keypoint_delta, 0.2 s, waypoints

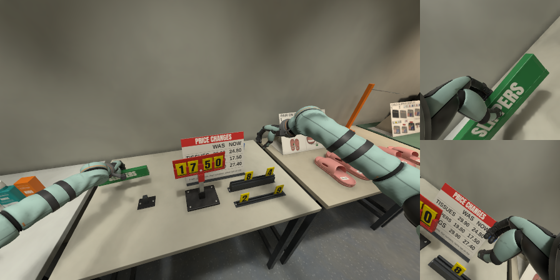R 216 315 492, -25 96 12, -24 -18 95, 22, tips 12 22 105, 20 57 105, 6 57 105. L -437 503 511, -8 95 30, 24 31 -92, 15, tips 14 -24 104, 20 -53 105, 5 -51 105. Base. Camera 628, 0 52 86, 100 0 0

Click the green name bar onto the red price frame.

R500500500502501496500500505i500500500m500500500 L545469497496495514502504487t501487496i499504499m500507497 B500500500
